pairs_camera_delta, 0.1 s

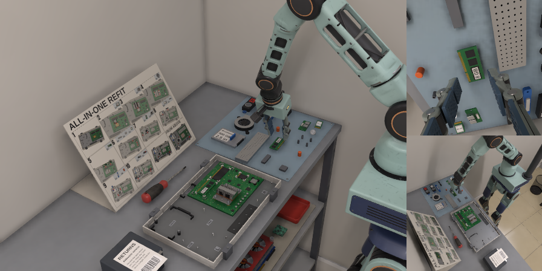R 251 -12 1698, 21 57 79, -85 -30 44, 43. Base. Camera 1077, -3 -80 -60

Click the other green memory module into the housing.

position x=+0 y=+7 z=+5 | base forward=+0 left=+0 turn_left=+0.0
